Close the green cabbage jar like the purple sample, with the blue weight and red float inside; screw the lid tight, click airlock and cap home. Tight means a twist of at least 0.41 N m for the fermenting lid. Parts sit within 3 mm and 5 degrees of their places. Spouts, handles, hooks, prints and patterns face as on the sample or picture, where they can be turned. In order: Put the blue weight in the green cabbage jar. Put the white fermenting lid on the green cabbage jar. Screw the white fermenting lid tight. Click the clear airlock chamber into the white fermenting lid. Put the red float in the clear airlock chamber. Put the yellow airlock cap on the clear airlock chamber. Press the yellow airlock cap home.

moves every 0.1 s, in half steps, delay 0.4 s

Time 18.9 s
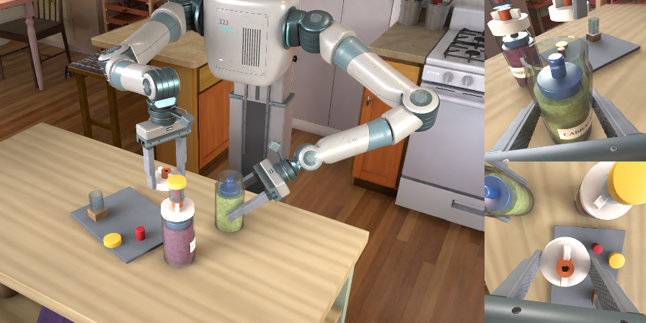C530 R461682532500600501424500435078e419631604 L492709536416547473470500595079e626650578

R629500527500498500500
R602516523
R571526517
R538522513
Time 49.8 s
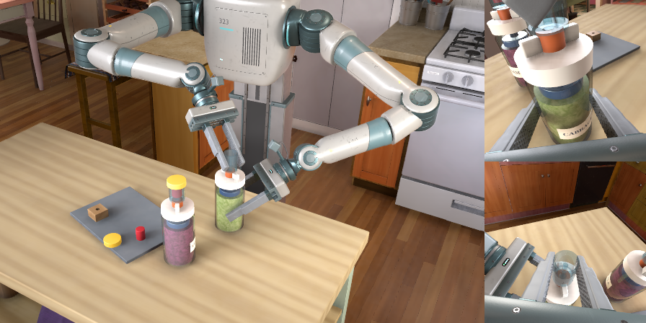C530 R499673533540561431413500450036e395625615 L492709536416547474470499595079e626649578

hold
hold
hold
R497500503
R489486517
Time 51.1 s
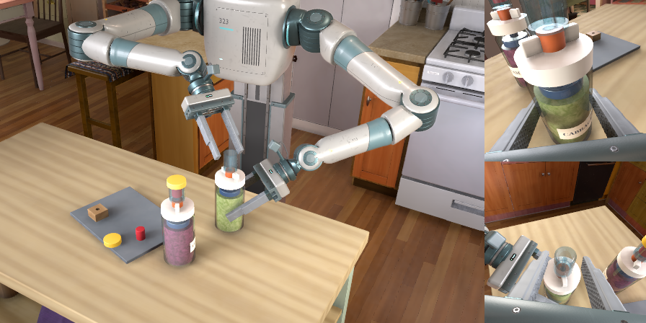C530 R494665542539562432413500451056e389618619 L492709536416547473470500595079e626650578

R383562479500520500500e446544548
R380576473499522501500e449560548
R380582467499522501496e459564544
R383588467497524500500e463566542
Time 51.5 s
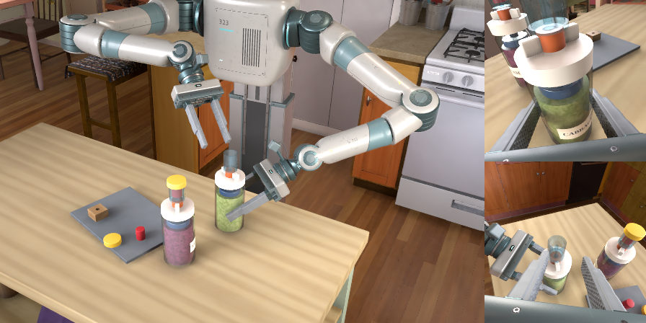C530 R484665544535562430410500456056e381619626 L492709536416547473470500595079e626650578

R386592467497524500500
R388598467499524499500
R393600466500524500500
R400602462500522500500e493570524
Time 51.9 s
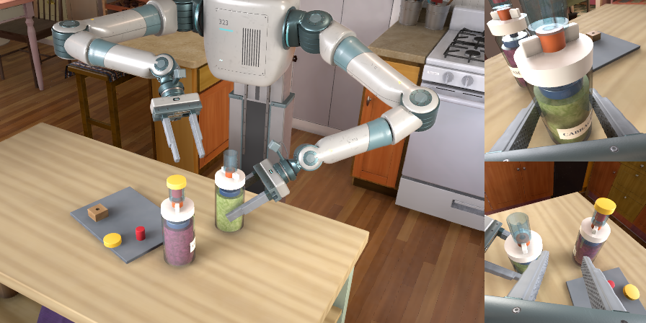C530 R466676540527562426406500466052e374628633 L492709536416547473470500595079e626649578

R410598457499522501500e503566514
R431586456499518501500e511556503
R455566460499516501500e518546493
R476540473e518532490
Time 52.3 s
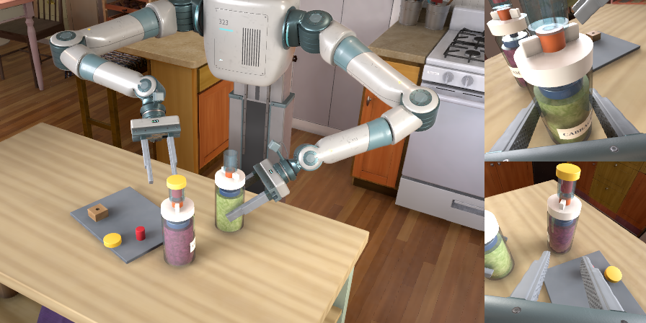C530 R447693533517561423402501479052e371638638 L492709536416547473470500595079e626650578

R489520486e511520494
Re507510496
hold
hold
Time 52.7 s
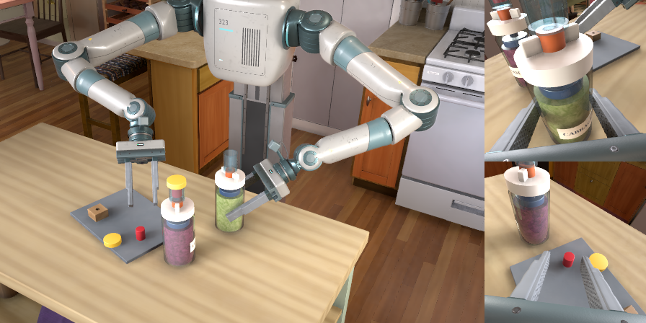C530 R438705527510561422401500488052e372646638 L492709536416547473470500595079e626650578

hold
R500510486499500499500
R503522472
R504530462e528516475
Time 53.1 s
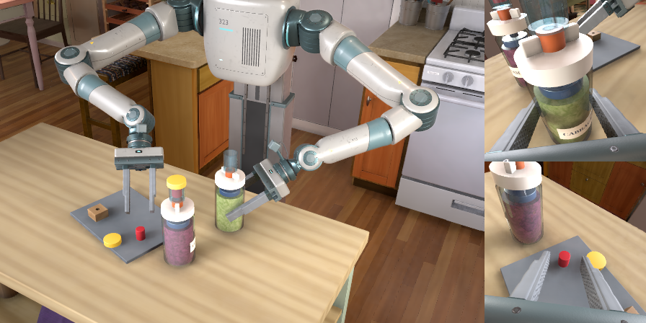C530 R438706526509561421401500489052e373647638 L492709536416547473470500595079e626650578

R506530460e530514473
R504526465e528512475
R503522469e526510477
hold
R501508490
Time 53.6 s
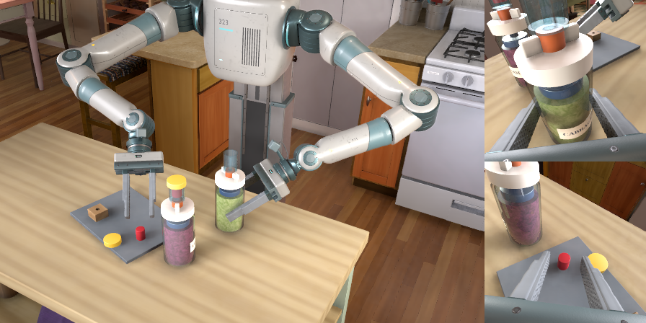C530 R438709522509561421401500489052e376649635 L492709536416547473470500595079e626650578

hold
hold
hold
R499498501500500500468
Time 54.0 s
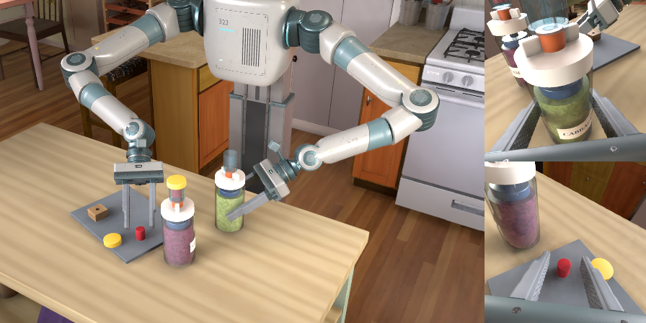C530 R439713517509561421401500489052e379650633 L492709536416547473470500595079e626650578

hold
hold
R500498503
hold
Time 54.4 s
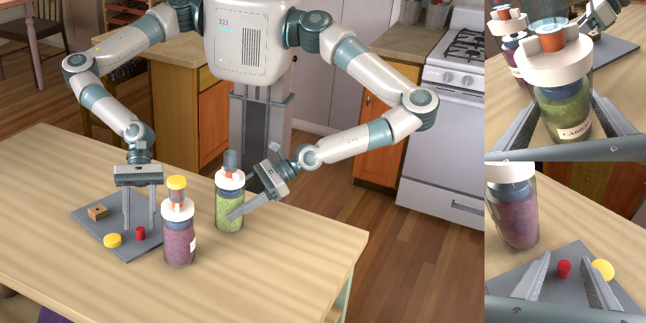C530 R439713517509561421401500489047e379650633 L492709536416547473470500595079e626650578

R500498503500500500496
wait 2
R501472504500498500500
R507442504500496500500
R523406509500492500500e487438493
R540382511500486500500e487420490
R559370517500482500500e494410483
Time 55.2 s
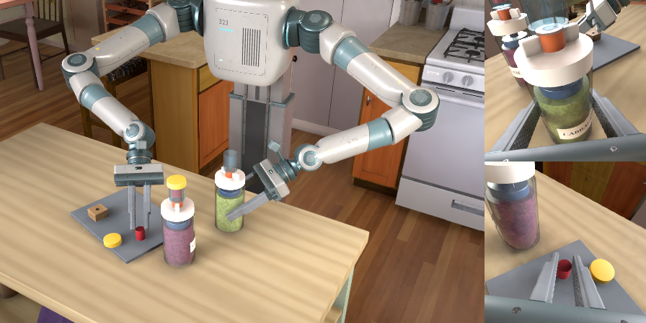C530 R439713517509561421401500489023e379650633 L492709536416547473470500595079e626650578

R573366523500482500500e500404480
R585368526500480500500e510408476
R590372528500480500500e514408475
R595376530500480500500e520412475
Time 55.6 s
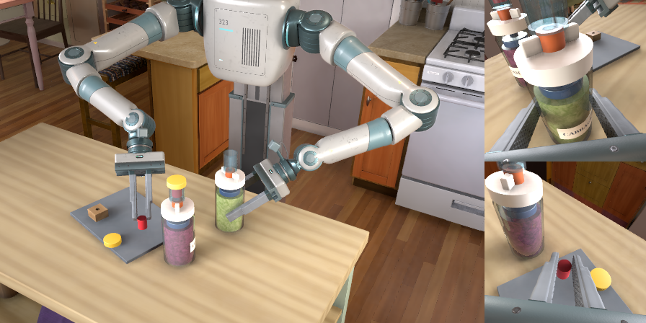C530 R444697518514561422401500483023e377640631 L492709536416547473470500595079e626650578

R602382534500480500500e526416475
R610386537500480500500e535420470
R614396541500480500500e538428470
R622408546500480500500e544440468
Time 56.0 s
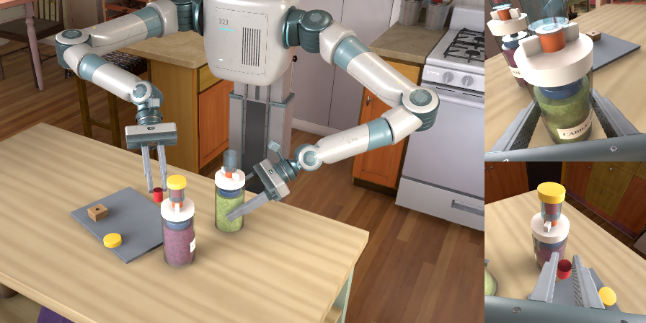C530 R457678521521561423404500473023e379626628 L492709536416547473470500595079e626650578

R626422550501480499500e552444465
R627440551501482499500e554460463
R619460548500484500500e557470463
R593484540499486499500
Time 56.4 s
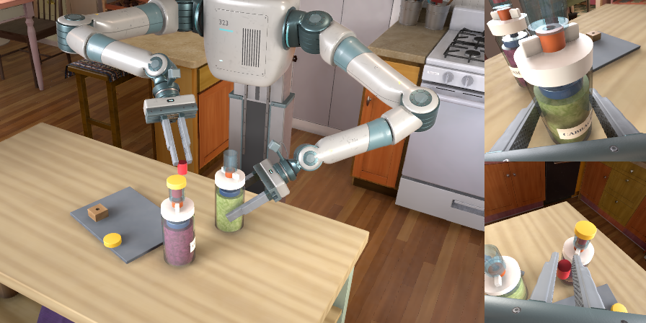C530 R475661527529561426407500463023e384614623 L492709536416547473470500595079e626650578

R565502528499488499500
R535508518
hold
R506502506
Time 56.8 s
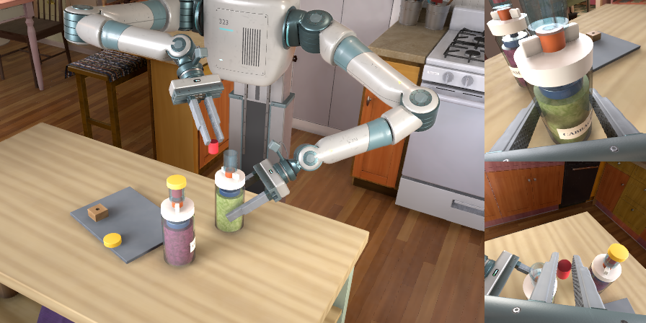C530 R491654533535561429410500456023e392608618 L492709536416547473470500595079e626650578

hold
hold
hold
R499510501501500501500
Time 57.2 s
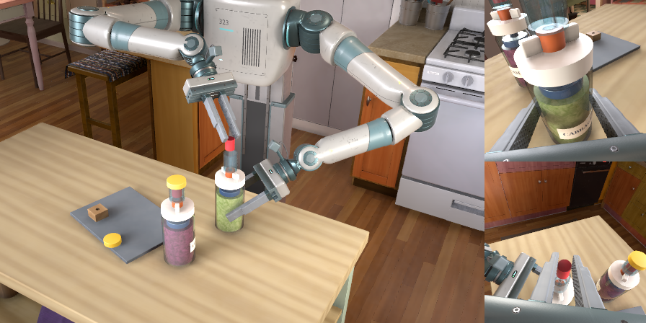C530 R498655536538560430412500452023e394610617 L492709536416547473470500595079e626650578

R499520501
R499530501
R499532501
R500532503
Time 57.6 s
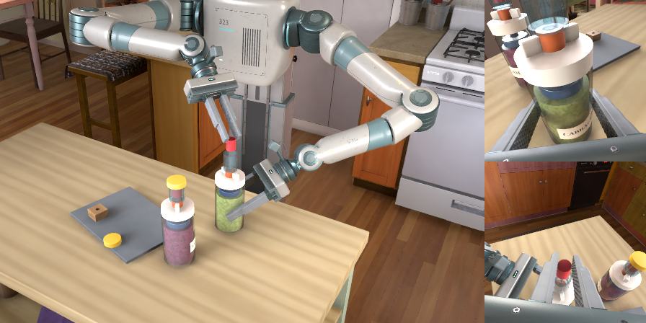C530 R498655536538560430412500452023e394610617 L492709536416547473470500595079e626650578

R500530503e504520496
R500522503
hold
hold
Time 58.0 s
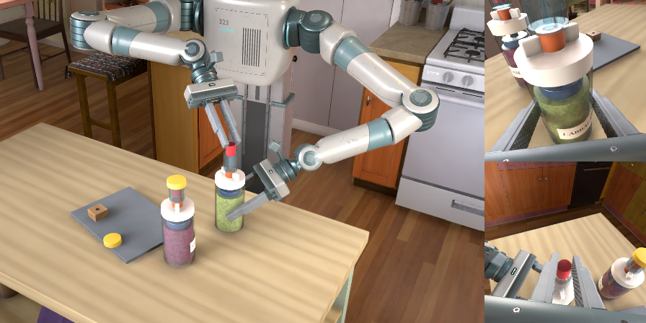C530 R498661535538561431412500452023e394613616 L492709536416547473470500595079e626650578

hold
hold
R499498504500500500513
hold
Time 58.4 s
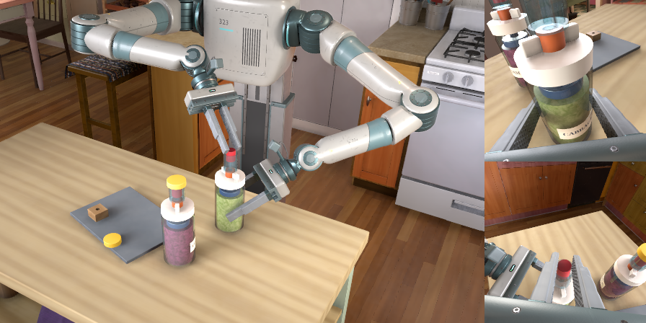C530 R498663535538561431412500452023e394615616 L492709536416547473470500595079e626650578

hold
hold
R496496504
R490486516500502500500
R479474530
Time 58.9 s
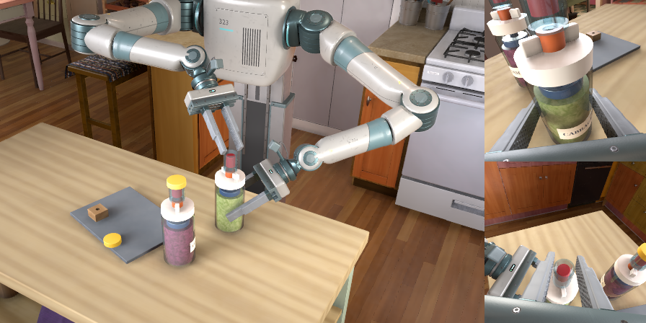C530 R498663535538561431412500452036e394615616 L492709536416547473470500595079e626650578

R462470538500506500500
R442476538500508500500
R416494530500512500500e443498542
R395512520500514500500e429508554
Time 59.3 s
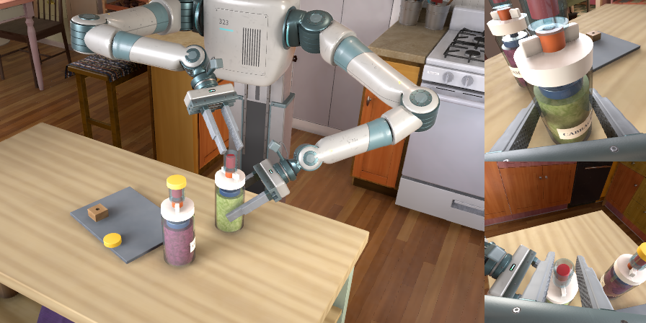C530 R497662536538561431412500452036e393614617 L492709536416547473470500595079e626650578

R377530510500516500500e425522561
R368542501500516500536e423536565
R367554494500518500500e431540563
R369562487499518501500e438548559
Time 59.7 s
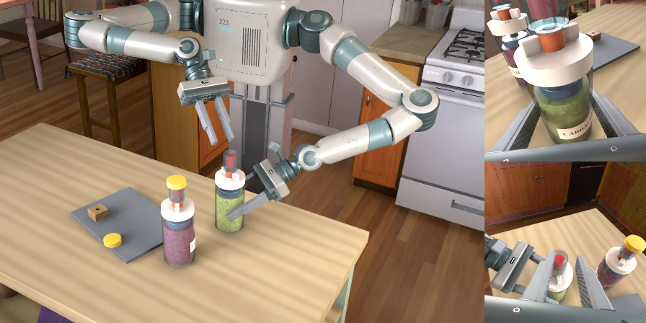C530 R488659541535561429410500456036e385613623 L492709536416547473470500595079e626650578

R371570484499518501500e445550558
R374576481499518501500e453554555
R380582481500518500500e459558549
R383586479500520500500e466556545
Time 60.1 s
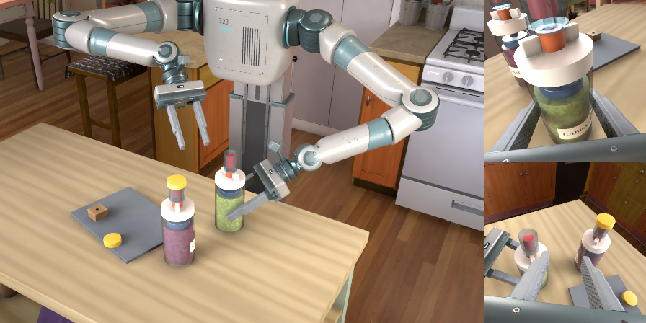C530 R469666541529561426407500464072e374619632 L492709536416547473470500595079e626649578

R387592477500520500500
R390592474500520500500
R397596470500518500500
R401598463497518500500e499562516
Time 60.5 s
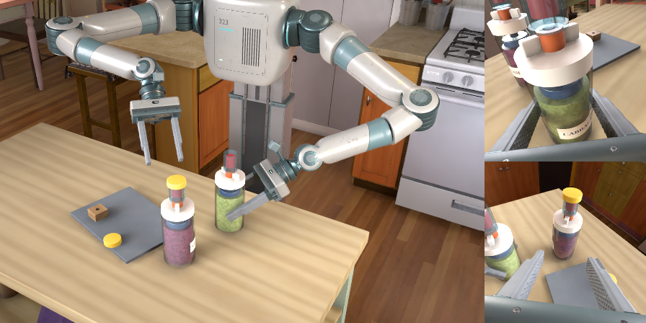C530 R448680538520561423403500474072e367627641 L492709536416547473470500595079e626650578

R412598455497518500500e510560501
R424596446499518501500e520562492
R448582445500514500500e530558479
R468564450500512500500e533546473
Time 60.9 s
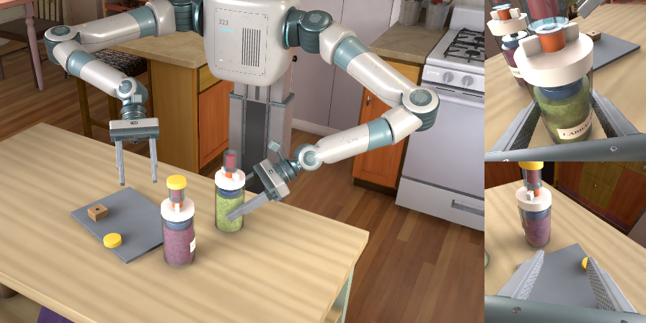C530 R432694533513561422401500484072e365636645 L492709536416547473470500595079e626650578

R483538466
R493518482
hold
hold
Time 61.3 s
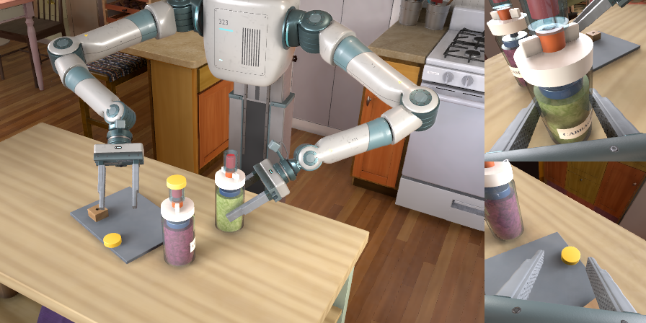C530 R422708524507561421400500492072e368645644 L492709536416547473470500595079e626650578

hold
R499512484
R501524467
R503532458
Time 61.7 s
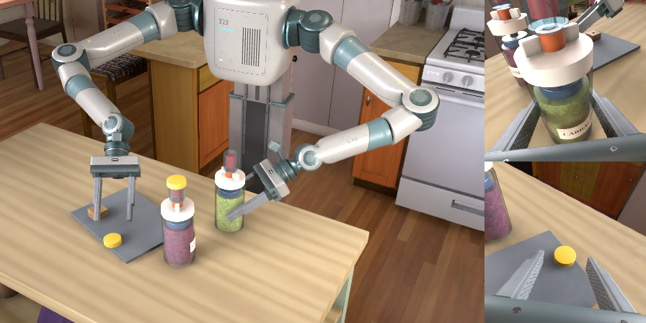C530 R421710522505561421400500494072e370646642 L492709536416547473470500595079e626649578

R504532456
R502528462499502501500
R501524467
R500518477
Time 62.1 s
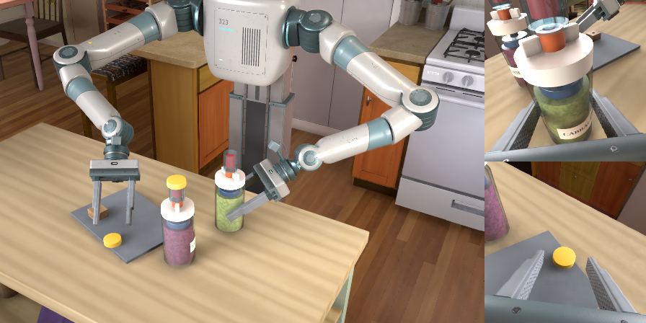C530 R421714517505561421400500494072e372648639 L492709536416547473470500595079e626649578

Re514502486
hold
hold
hold
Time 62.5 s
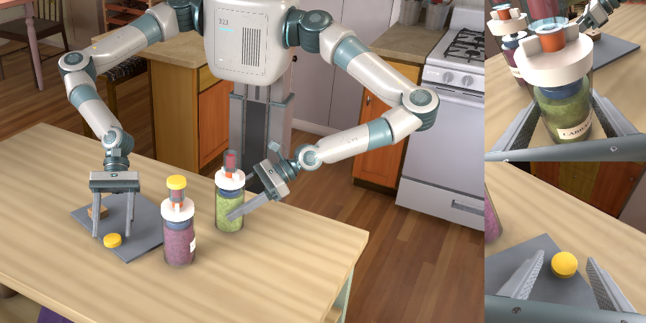C530 R421718512504560420400500494072e377651636 L492709536416547473470500595079e626650578

R499498501500500500460
R500498503500500500460
R500498503500500500460
R500498503500500500490
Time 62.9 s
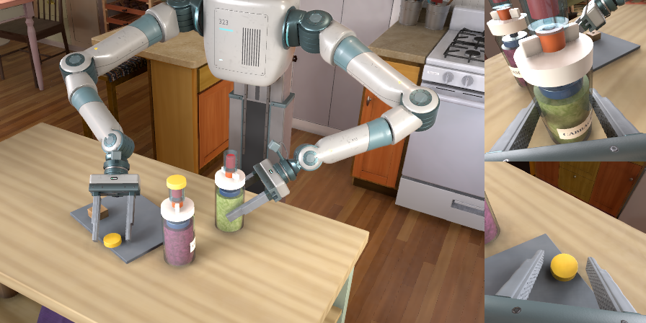C530 R421718511504560420400500495072e377651635 L492709536416547473470500595079e626650578

R500498503500500500490
R499498501500500500490
hold
hold
hold
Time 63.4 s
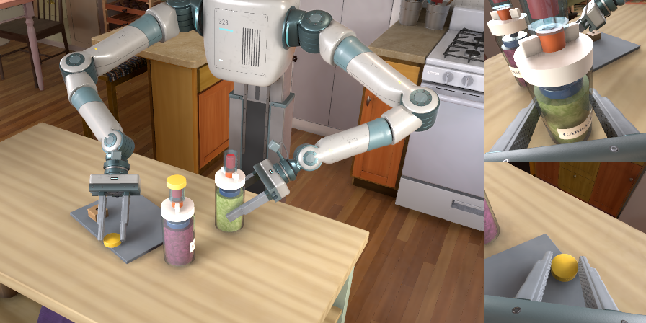C530 R421718511504560420400500495044e377651635 L492709536416547473470500595079e626650578

R500498503
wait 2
R501474504500498500500
R504448504500496500500
R520414509500490500500e483438497
R537394514500486500500e482422496
R555382519500482500500e484412493
R571380523500480500500e492412489
R582382528500480500500e496416490
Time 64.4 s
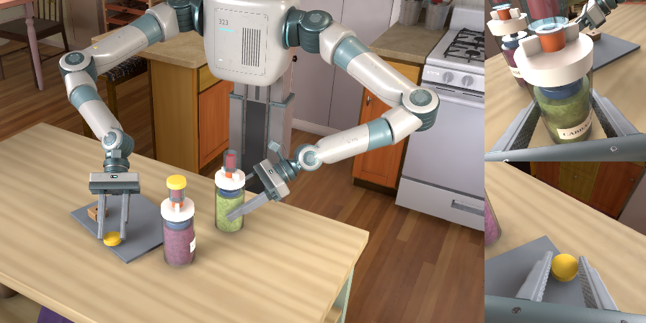C530 R422714511505560420400499493044e376647635 L492709536416547473470500595079e626650578

R589384530501480499500e501420487
R595388533501480499500e507422484
R599392534500480500500e511426480
R603398536500480500500e517428480 Le497502497
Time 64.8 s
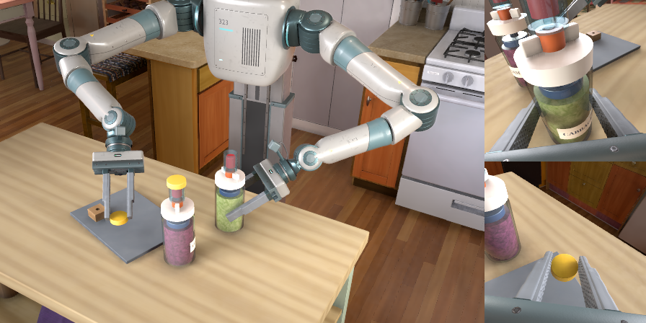C530 R430697514512560421401499485044e373634634 L492709536416547473470500595079e626650578

R607402537500480500500e521434479
R612410538500480500500e527436476
R617416541500478500500e534440472
R622426543500478500500e541446468
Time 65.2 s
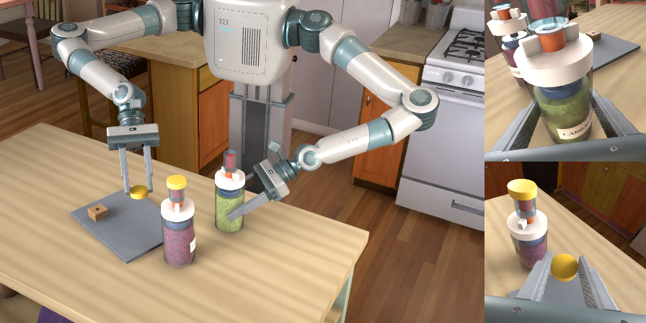C530 R447678519521560423404499473044e375622632 L492709536416547473470500595079e626650578

R626438544500480500500e543458466
R633450546500480500500e551466461
R634462547499480499500e557476458
R630476546500480500500
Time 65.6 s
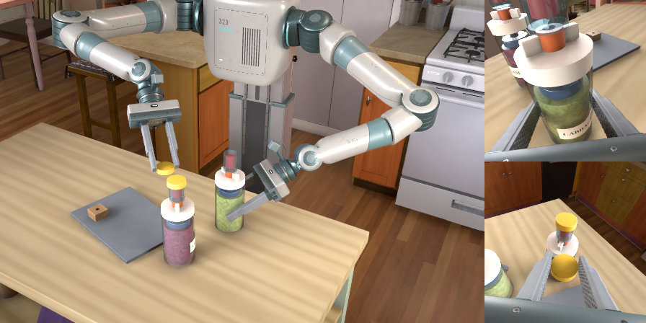C530 R462666524528560425407499464044e379613628 L492709536416547473470500595079e626650578

R620488544501482499500
R595502536501486499500
R565514526500488497500
R535516516
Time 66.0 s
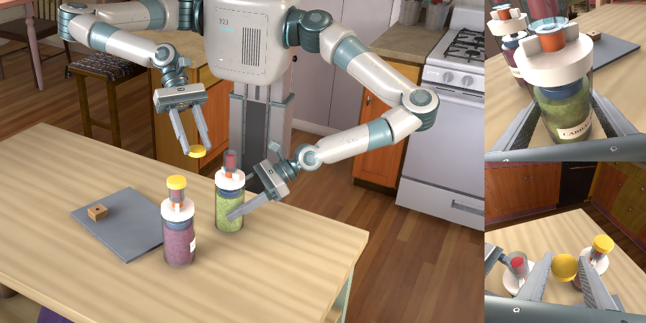C530 R485658531537560429411499454044e387608622 L492709536416547473470500595079e626650578

R517510509499496499500
hold
hold
hold
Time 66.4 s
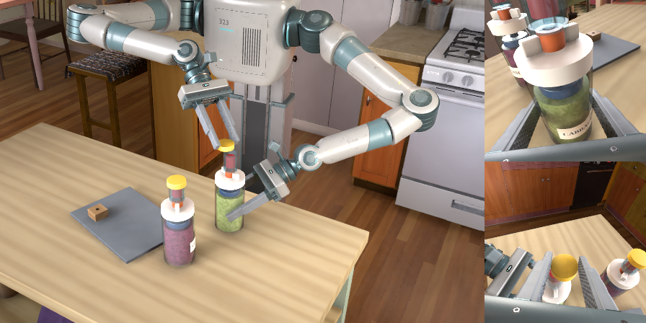C530 R497660535542560432415500448044e393610618 L492709536416547473470500595079e626650578

hold
hold
hold
hold
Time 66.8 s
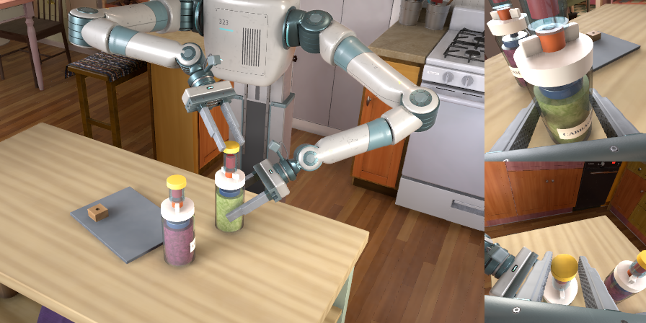C530 R498660535542560432415500447044e393611617 L492709536416547473470500595079e626650578

hold
hold
R500508503
R500516503499500501500e503508497
R500524503
R499524501
R499518501
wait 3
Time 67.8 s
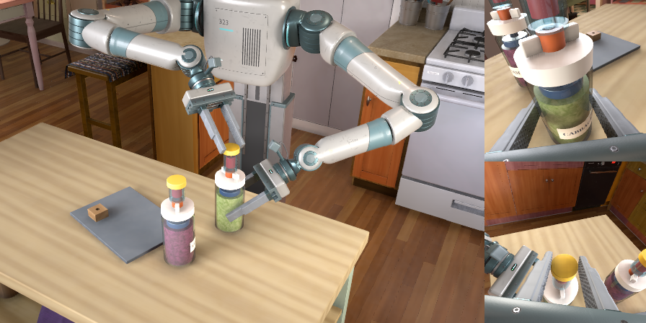C530 R498663535542560432415499447044e393612617 L492709536416547473470500595079e626650578

hold
R500508503
R500518503
R500528503
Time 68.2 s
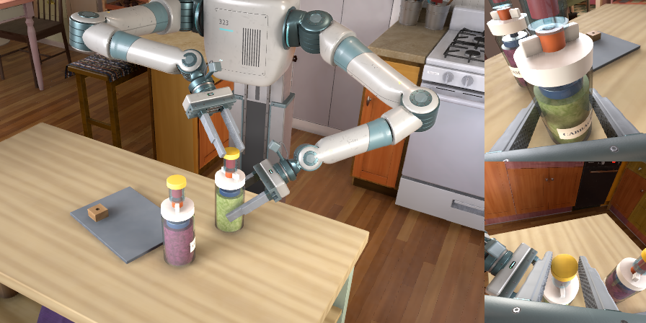C530 R498665535542560432415499447044e393613617 L492709536416547473470500595079e626650578

R500534503500500500500
R500536503
hold
hold
hold
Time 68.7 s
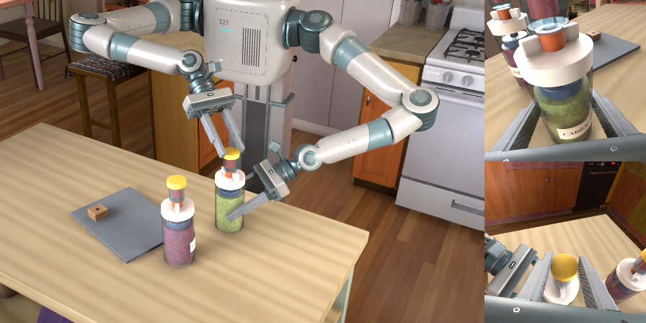C530 R498665535542558431415499447044e393615617 L492709536416547473470500595079e626650578

R499524501
R499514501
R499504501e510472496
R499494501e510472496
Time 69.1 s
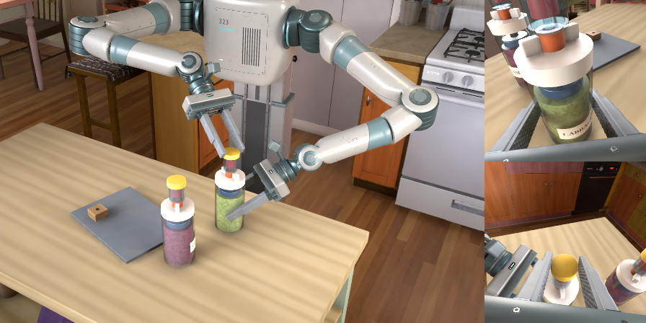C530 R498665535543557430415499447044e392617617 L492709536416547473470500595079e626650578

R500492503506500503500
hold
hold
hold
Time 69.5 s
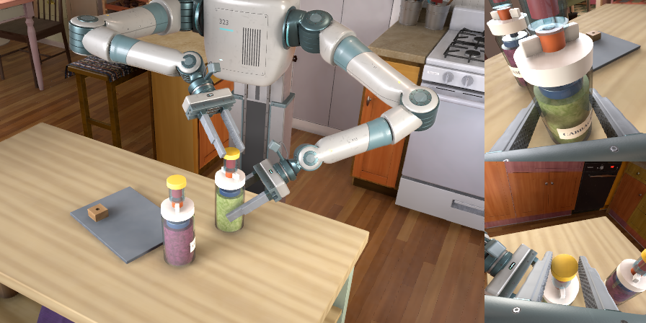C530 R498665535543558431415499447044e393615617 L492709536416547473470500595079e626650578

hold
R497498503
R497496503
R497484503
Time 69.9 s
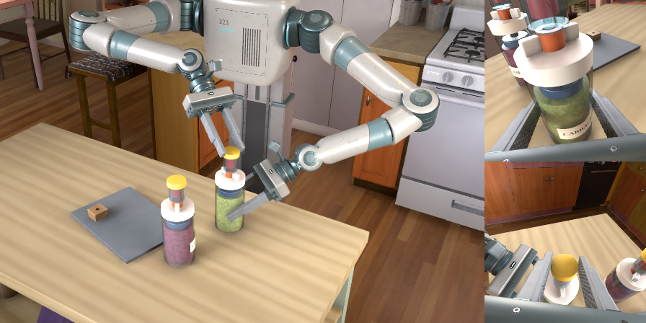C530 R498664535542560432415499447044e394613617 L492709536416547473470500595079e626650578

R499470504
R499470504
hold
hold
hold
